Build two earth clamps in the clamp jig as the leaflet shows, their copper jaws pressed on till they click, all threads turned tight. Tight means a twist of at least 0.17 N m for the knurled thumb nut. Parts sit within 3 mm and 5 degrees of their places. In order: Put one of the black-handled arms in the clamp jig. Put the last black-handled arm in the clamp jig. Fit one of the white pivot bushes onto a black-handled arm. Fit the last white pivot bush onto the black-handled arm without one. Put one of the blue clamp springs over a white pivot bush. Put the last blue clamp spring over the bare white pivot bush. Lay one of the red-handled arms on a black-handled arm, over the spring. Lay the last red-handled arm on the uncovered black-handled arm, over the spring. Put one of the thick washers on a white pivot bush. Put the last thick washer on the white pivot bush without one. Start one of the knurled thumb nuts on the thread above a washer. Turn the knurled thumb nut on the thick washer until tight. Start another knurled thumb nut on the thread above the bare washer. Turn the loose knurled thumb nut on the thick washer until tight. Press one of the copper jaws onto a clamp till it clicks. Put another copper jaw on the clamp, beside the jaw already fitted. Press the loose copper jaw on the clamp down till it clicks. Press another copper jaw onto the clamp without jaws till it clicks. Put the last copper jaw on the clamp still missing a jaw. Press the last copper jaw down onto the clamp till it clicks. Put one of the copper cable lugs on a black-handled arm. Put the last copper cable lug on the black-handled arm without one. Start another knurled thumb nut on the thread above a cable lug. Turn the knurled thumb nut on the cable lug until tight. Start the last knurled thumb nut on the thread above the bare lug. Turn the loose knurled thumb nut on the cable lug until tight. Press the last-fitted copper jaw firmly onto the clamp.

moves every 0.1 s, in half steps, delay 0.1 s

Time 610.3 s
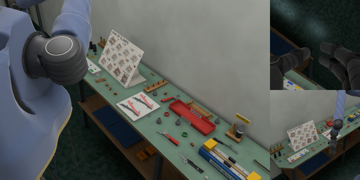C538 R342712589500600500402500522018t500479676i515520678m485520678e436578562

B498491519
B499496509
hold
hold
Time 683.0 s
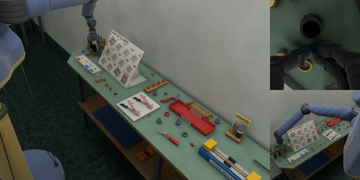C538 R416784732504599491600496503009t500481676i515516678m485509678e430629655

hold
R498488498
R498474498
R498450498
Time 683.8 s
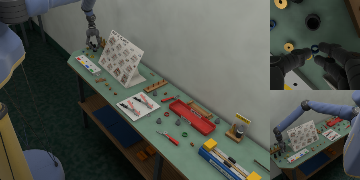C538 R415766732504600491600496504008t500482676i515516678m485509677e436614652

R436420492i500496499
R410454491
R390480492
R378496490m500500499
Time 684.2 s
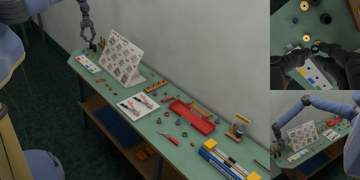C538 R403752731504600491600496504008t500482676i515515678m485509677e435607653

R378504490t500502499i500497499m500501500
R390526490
R414552491
R444578492m500499500
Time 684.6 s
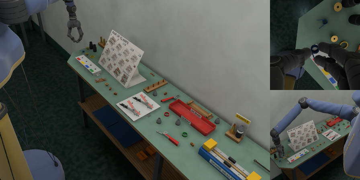C538 R375756729505599491600496504009t500481676i515515678m485510677e421613661

R470594495
R486590496
R494572498
R496548498
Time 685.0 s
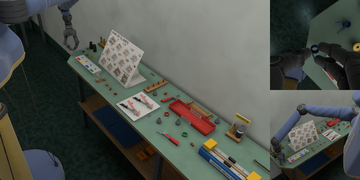C538 R369776729504599490600496504008t500481676i515515678m485509677e414627663

R496526498
R498510498
hold
hold
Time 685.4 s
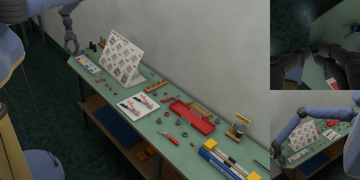C538 R368782728504599490600496504008t500481676i515515678m485509677e413630663

hold
hold
R498502498
R498506496
R498508496
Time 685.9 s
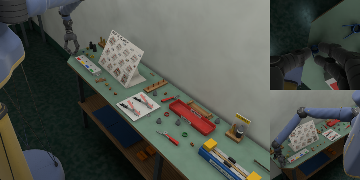C538 R369782728504599491600496504008t500481676i515515678m485509677e413630663

R498506498t500502500
Rt500501500i500499500
R498500496t500499500i500501500m500501500
Rt500498500i500503500m500503500
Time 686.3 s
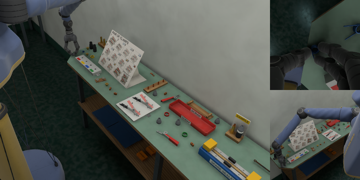C538 R368784728504599491600496504009t500481676i515515678m485509677e413631663

Rt500496500i500504500m500504500
Rt500495500i500505500m500505500
Rt500494500i500509501m500511501
Rt500498500i500509501
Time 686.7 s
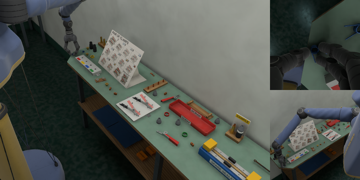C538 R368784728504599491600496504015t500478676i515517677m485513677e413631663

Ri500509501
Ri500507501m500504500
hold
hold
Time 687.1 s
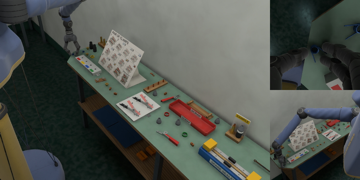C538 R368784728504599491600496504026t500475676i515525678m485523678e413631663

Ri500503501
hold
Ri500502502
Ri500501502
R498488498
R498476498500502500500
R496458500502512500500i500498500
R494446498502524498500i500497499
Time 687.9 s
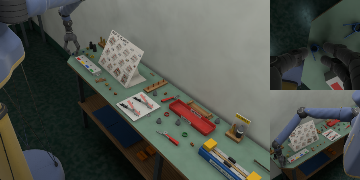C538 R369780728504600491600496502027t500475676i515526679m485523678e415628662

R492456496504544498500e518492493
R488474494506564498500e520510489
R488482496508578498500
R486482496508584498500
